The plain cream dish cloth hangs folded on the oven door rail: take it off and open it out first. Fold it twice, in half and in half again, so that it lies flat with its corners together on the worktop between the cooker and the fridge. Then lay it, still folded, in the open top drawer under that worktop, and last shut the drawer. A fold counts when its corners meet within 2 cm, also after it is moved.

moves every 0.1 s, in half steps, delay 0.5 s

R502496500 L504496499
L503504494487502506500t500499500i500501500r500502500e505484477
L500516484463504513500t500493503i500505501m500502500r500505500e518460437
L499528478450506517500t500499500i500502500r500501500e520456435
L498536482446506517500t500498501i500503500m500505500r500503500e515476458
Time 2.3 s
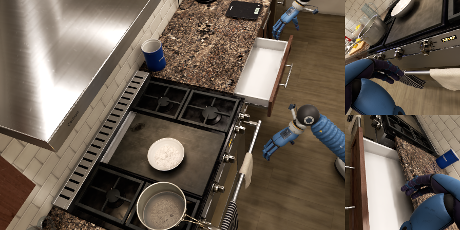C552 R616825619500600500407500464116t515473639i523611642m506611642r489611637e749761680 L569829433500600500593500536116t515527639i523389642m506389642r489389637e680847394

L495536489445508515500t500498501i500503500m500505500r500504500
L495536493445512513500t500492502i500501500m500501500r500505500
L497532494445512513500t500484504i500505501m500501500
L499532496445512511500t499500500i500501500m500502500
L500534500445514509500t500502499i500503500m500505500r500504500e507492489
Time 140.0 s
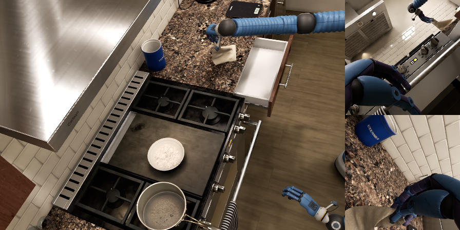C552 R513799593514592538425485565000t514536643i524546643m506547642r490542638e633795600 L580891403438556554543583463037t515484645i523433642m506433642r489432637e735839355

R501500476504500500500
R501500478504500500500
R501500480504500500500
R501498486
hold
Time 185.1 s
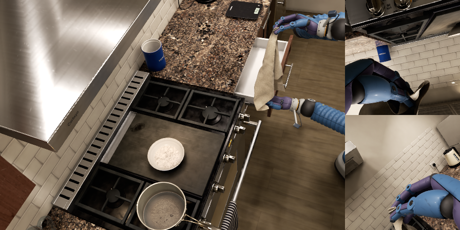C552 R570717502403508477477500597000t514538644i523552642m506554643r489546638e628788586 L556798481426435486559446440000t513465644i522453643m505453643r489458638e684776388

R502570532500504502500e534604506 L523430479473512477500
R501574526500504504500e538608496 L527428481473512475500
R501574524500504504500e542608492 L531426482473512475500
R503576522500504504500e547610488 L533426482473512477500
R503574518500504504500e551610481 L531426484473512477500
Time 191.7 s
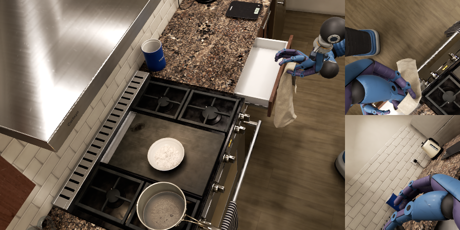C552 R587792536403484481481500598036t515516644i523567642m506567642r489568638e682867615 L579742472428561534445421525000t512464644i523455642m505453643r489458638e722671431

R502496500
L502496500
hold
hold
hold
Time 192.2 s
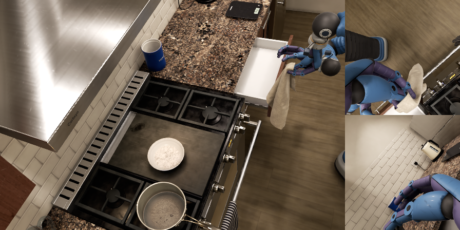C552 R590790539404480482481500598037t515515644i523568642m506568642r489568638e684866619 L580743472433568530437427527000t512464644i523455642m505453643r489458638e718674433

hold
hold
hold
hold
hold
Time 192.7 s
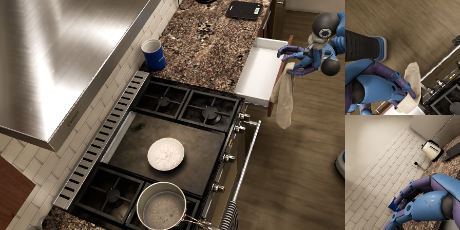C552 R590790539404480482481500598037t515515644i523568642m506568642r489568638e684866619 L579743472433568530437427527000t512464644i523455642m505453643r489458638e718674433

hold
hold
hold
hold
hold
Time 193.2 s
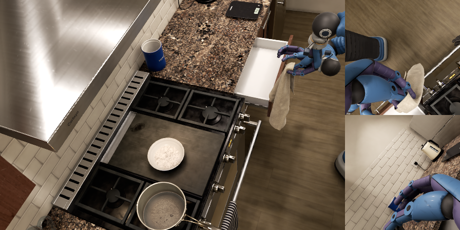C552 R590790539404480482481500598037t515515644i523568642m506568642r489568638e684866619 L579742472433568530438427527000t512464644i523455642m505453643r489458638e718674433

hold
hold
hold
hold
hold
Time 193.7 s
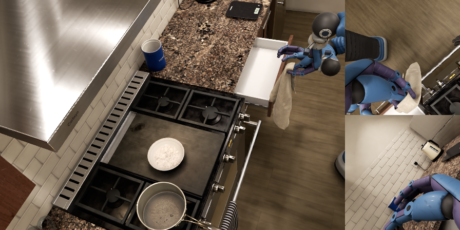C552 R590790539404480482481500598037t515515644i523568642m506568642r489568638e684866619 L579742472433568530438427527000t512464644i523455642m505453643r489458638e718674433

hold
hold
hold
hold
hold
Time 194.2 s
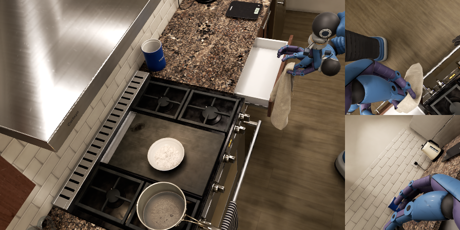C552 R590790539404480482481500598037t515515644i523568642m506568642r489568638e684866619 L579742472433568530438427527000t512464644i523455642m505453643r489458638e718674433

hold
hold
hold
hold
hold
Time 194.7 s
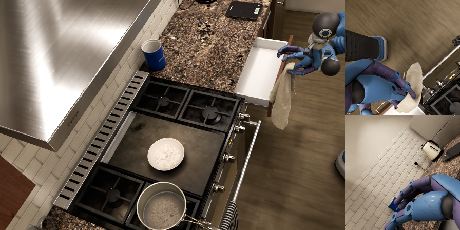C552 R590790539404480482481500598037t515515644i523568642m506568642r489568638e684866619 L579742472433568530438427527000t512464644i523455642m505453643r489458638e718674433

hold
hold
hold
hold
hold
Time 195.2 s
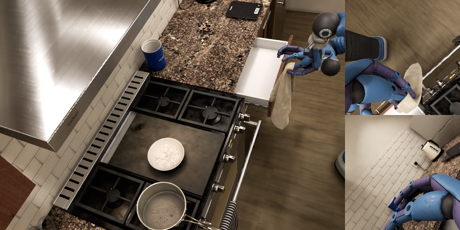C552 R590790539404480482481500598037t515515644i523568642m506568642r489568638e684866619 L579742472433568530438427527000t512464644i523455642m505453643r489458638e718674433

hold
hold
hold
hold
hold
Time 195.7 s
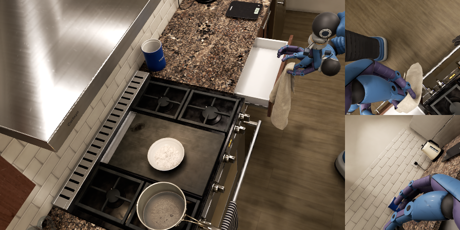C552 R590790539404480482481500598037t515515644i523568642m506568642r489568638e684866619 L579742472433568530438427527000t512464644i523455642m505453643r489458638e718674433

hold
hold
hold
hold
hold
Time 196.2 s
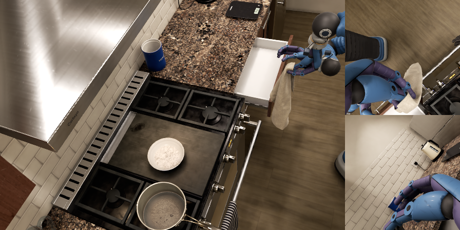C552 R590790539404480482481500598037t515515644i523568642m506568642r489568638e684866619 L579742472433568530438427527000t512464644i523455642m505453643r489458638e718674433

hold
hold
R509494484500502502500 L504494504500484498500e484512507
R516492467498502504500 L502490508502470496500e480516509
R520492461498502506500 L503490510502464496500e479518513
